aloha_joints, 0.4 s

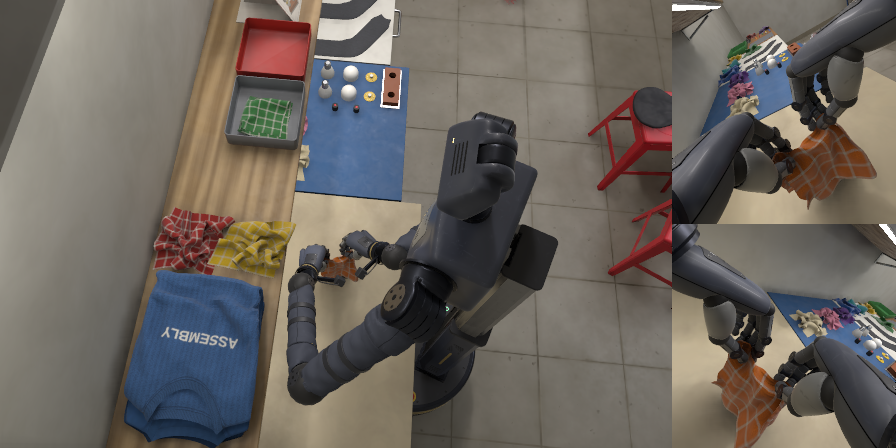R joints -9 11 -62 103 -49 -79 98, 306 -5 149, 22 13 -97, 89 -44 14, 0, tips 16 49 121, 22 60 126, 4 57 125, -12 60 121, -28 55 109. L joints 32 40 -81 94 76 -25 -28, 361 47 138, -14 -21 -97, -40 91 -14, 0, tips 19 -47 121, 23 -60 126, 4 -52 123, -12 -52 119, -28 -54 109. Torso joints 931. Base. Camera 97 559 1784, 16 -36 -92, -90 -44 1
[0.563, 0.703, -1.414, 1.642, 1.333, -0.430, -0.491, 0.00, 0.019, -0.047, 0.121, 0.023, -0.060, 0.126, 0.004, -0.052, 0.123, -0.012, -0.052, 0.119, -0.028, -0.054, 0.109, -0.164, 0.200, -1.087, 1.799, -0.851, -1.376, 1.712, 0.00, 0.016, 0.049, 0.121, 0.022, 0.060, 0.126, 0.004, 0.057, 0.125, -0.012, 0.060, 0.121, -0.028, 0.055, 0.109, 0.931, 0.000, 0.000, 0.000]

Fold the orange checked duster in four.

[0.547, 0.695, -1.371, 1.703, 1.224, -0.451, -0.292, 0.00, 0.020, -0.070, 0.108, 0.020, -0.039, 0.117, 0.004, -0.048, 0.121, -0.012, -0.052, 0.120, -0.028, -0.054, 0.109, -0.168, 0.287, -1.068, 1.944, -0.790, -1.375, 1.613, 0.00, 0.017, 0.053, 0.119, 0.021, 0.050, 0.122, 0.004, 0.055, 0.123, -0.012, 0.060, 0.121, -0.028, 0.055, 0.109, 0.931, 0.000, 0.000, 0.000]
